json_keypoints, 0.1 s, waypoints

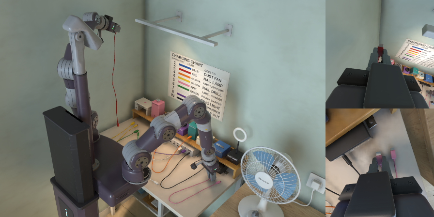R 461 -339 15, 24 -8 -97, -31 -95 1, 15. L 378 318 675, 87 28 -42, 26 -96 -11, 15. Base. Camera -642 -956 1154, 64 57 -51, 69 -73 4
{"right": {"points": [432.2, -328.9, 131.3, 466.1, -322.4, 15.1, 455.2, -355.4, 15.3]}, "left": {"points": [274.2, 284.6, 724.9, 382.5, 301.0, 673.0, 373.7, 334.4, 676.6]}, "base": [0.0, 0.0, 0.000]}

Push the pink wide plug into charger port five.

{"right": {"points": [426.6, -327.3, 152.0, 458.7, -327.9, 35.9, 452.5, -346.9, 36.0]}, "left": {"points": [274.6, 284.4, 724.9, 381.0, 307.8, 673.8, 375.9, 327.0, 675.9]}, "base": [-0.1, 0.1, 0.000]}
